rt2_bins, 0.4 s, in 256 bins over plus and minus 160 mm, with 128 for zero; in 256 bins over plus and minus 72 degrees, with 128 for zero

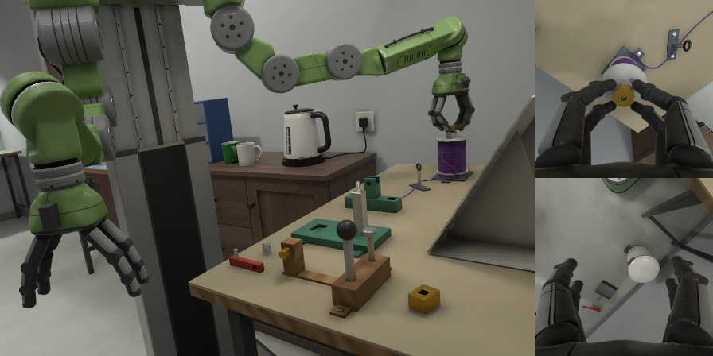R 461 -314 80, 0 0 -100, 57 82 0, 126, tips 18 -74 147, 18 74 147, -18 74 147, -18 -74 147. L 379 704 151, 0 0 -100, -53 -85 0, 21, tips 19 18 146, 18 -18 146, -18 -19 146, -18 19 146. Base. Camera 1053 -365 322, -82 52 -22, 55 82 -12

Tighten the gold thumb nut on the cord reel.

0 128 128 128 128 128 128 0 128 128 128 128 128 128 128 128 128 128 128 128 128 128 128 128 128 215 213 128 128 128 128 128 128 128 128 128 128 128 128 128 128 128
